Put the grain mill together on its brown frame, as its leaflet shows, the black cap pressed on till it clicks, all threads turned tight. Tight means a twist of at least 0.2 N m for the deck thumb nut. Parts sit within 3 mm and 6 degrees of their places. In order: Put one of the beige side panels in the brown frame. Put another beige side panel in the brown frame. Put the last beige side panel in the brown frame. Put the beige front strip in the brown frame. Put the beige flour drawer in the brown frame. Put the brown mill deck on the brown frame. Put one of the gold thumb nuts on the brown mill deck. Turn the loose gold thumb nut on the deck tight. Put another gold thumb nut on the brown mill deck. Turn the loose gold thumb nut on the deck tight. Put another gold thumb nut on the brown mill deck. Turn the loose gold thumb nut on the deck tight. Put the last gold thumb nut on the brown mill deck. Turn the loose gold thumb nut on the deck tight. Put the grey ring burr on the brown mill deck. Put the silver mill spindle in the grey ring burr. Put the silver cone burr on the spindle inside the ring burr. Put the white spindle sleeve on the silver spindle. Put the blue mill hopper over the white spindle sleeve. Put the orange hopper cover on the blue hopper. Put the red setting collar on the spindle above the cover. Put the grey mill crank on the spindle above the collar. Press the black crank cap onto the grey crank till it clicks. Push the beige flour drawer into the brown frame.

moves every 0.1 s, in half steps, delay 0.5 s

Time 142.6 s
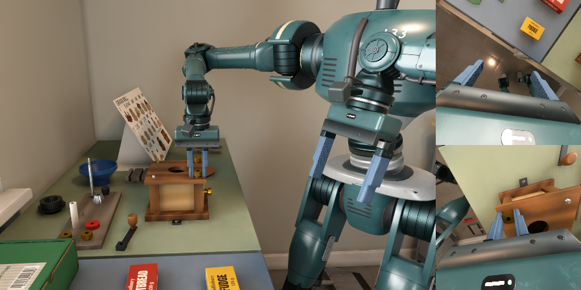C516 R486581458500600500404501529023e485508531 L548555378471595488462500593101e613507328

R498500501500544500500
R500500500500496500500
hold
hold
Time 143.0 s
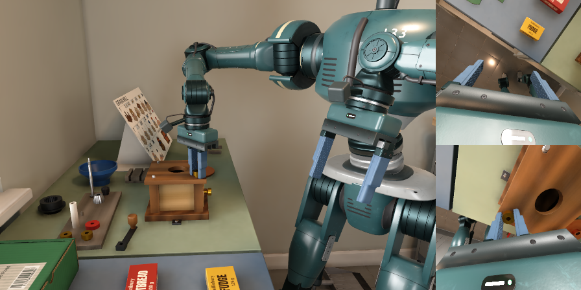C516 R486581458500600499446501584023e485508531 L548555378471595488462500593101e613507328

hold
hold
R500500500500498500515
hold
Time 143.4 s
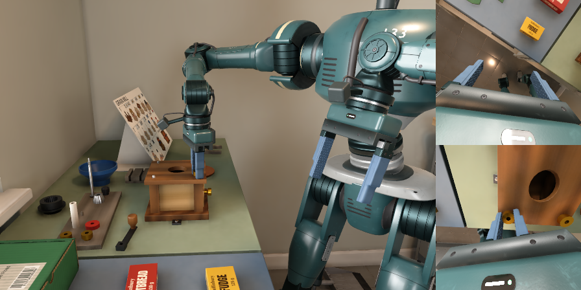C516 R486581458500600499458501591023e485508532 L548555378471595488462500593101e613507328

hold
hold
hold
R500486500
R499466498
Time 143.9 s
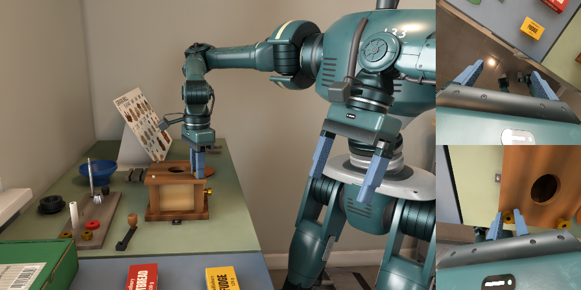C516 R486581458500600499457501590037e485508532 L548555378471595488462500593101e613507328

R475448486500496500500
R442440468500488500500
R412452451500484500500
R393472440500480500500
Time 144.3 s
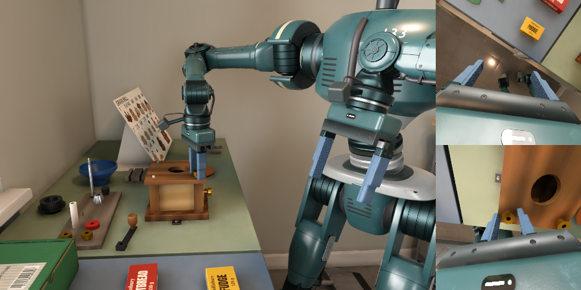C516 R486580459500600499457501590038e485508532 L548555378471595488462500593101e613507328

R385492436500478500500e463496426
R385508436500478500500e464496415
R389530438501480502500
R394554441501480502500
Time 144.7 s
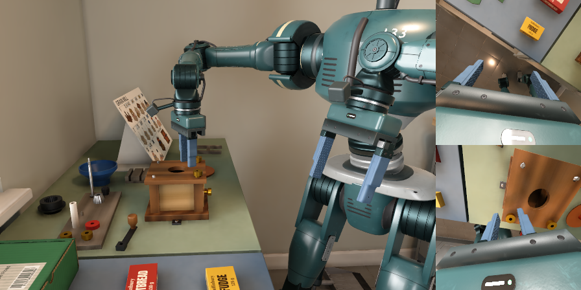C516 R475569453500600499451501587038e482506527 L548555378471595488462500592101e613507328

R400572445498482501500
R404580447498482501500
R413582453500484503500
R425580459500486503500
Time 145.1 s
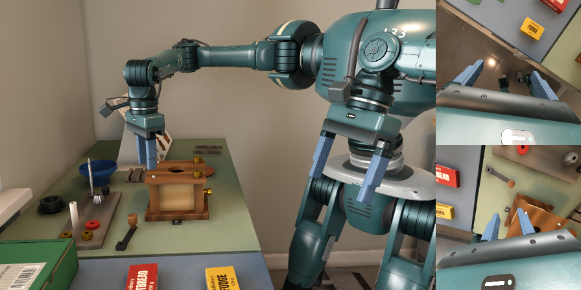C516 R451570439501600500438501578038e474506510 L548555378471595488462500592101e613507328

R447570472500490503500
R469558485500494503500
R486536495
hold
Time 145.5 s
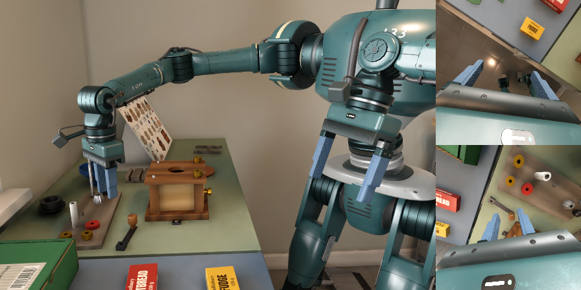C516 R431585428501600499428501569038e472514488 L548555378471595488462500592101e613507328

hold
R500502500
hold
R500502500e498508507
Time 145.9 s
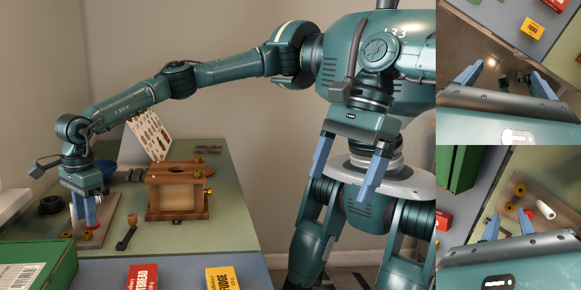C516 R423597424501600499425501566038e474521475 L548555378471595488462500593101e613507328

R498516501
R500534503
R498542501
R500540500
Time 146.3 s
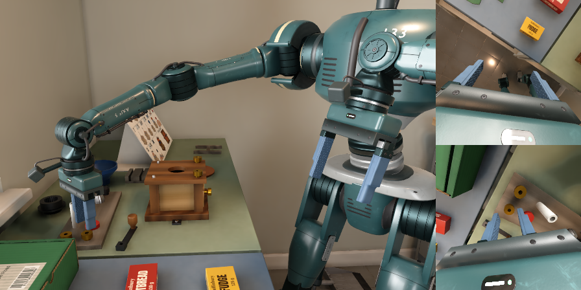C516 R423598424500600499425501566038e474521475 L548555378471595488462500593101e613507328

R500524500
R500510500
hold
hold
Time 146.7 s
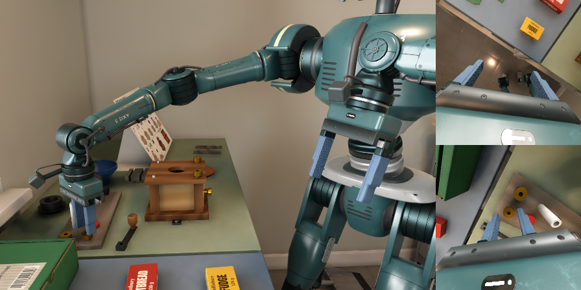C516 R423604425500600499425501566038e475525473 L548555378471595488462500592101e613508328

R500500500500502500477
hold
R500500500500500500500
hold
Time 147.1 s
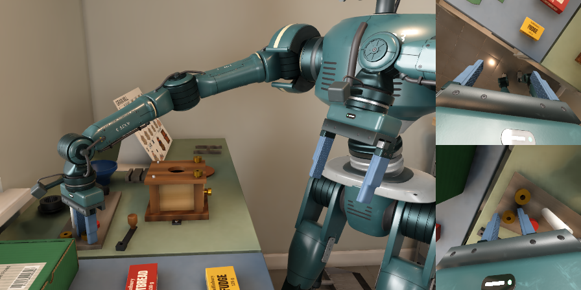C516 R423607425500600499425501566038e476527472 L548555378471595488462500592101e613508328

hold
R500490500
R500476500
R506448515500484500500
R519422536500462500500
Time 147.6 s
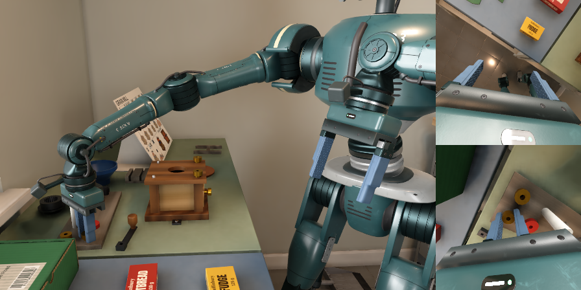C516 R423607425500600499425501566023e476527472 L548555378471595488462500593101e613508328

R530412560500438500500
R539414576502418499500
R545420584502408499500
R546426586502406499500
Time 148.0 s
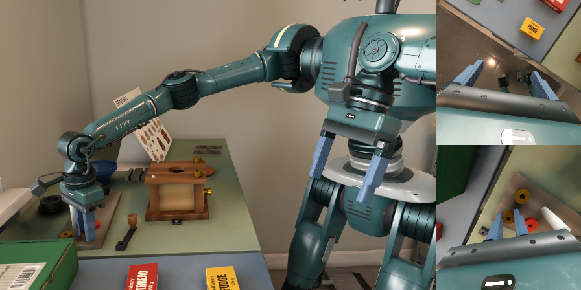C516 R423603425500600499424501565023e474523476 L548555378471595488462500593101e613508328

R545436588500406497500
R544446587500404497500
R546462586502404499500
R546480586502404499500
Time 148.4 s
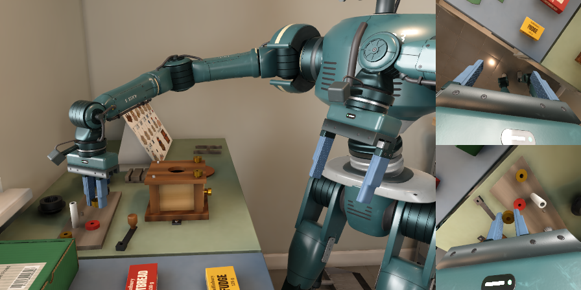C516 R430585438499600499402499522023e473513501 L548555378471595488462500593101e613508328

R544494587502406499500
R544502587500406497500
R543506582502410499500
R541508576502414499500
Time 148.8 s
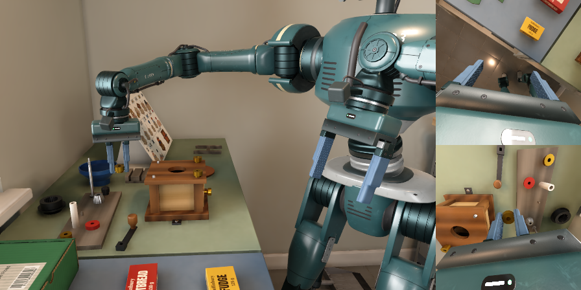C516 R439572456499600499411499455023e479509522 L548555378471595488462500593101e613508328

R532506561500430500500
R522504543500452500500
R512502523502474499500
R503500508502490499500
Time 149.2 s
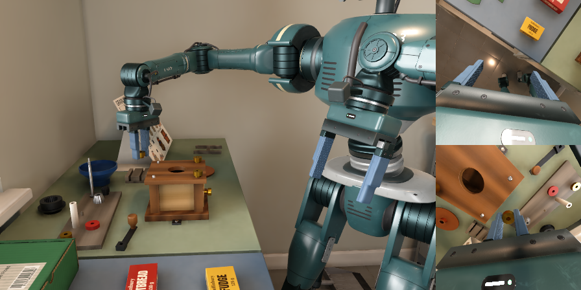C516 R449571474500600499460499408023e490507539 L548555378471595488462500593101e613508328

R500500500
hold
hold
R500514500
